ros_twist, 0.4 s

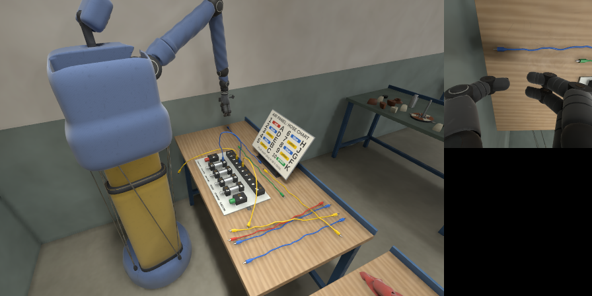R 204 -834 1027, -1 0 -100, -97 25 1, 29, tips 0 -26 159, 15 25 160, -15 25 160. Base. Camera -1199 87 1847, 70 -44 -57, -55 -84 -2

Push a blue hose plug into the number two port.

twist: {linear: {x: 0.008, y: -0.055, z: -0.074}, angular: {x: 0.02, y: 0.02, z: 1.76}}
gripper: {position: 0.029}
thumb: {thumb_x: 0.000, thumb_y: 0.000, thumb_z: 0.000}
index: {index_x: 0.000, index_y: 0.000, index_z: 0.000}
middle: {middle_x: 0.000, middle_y: 0.000, middle_z: 0.000}
cmd_vel: {linear: {x: 0.000, y: 0.000}, angular: {z: 0.000}}
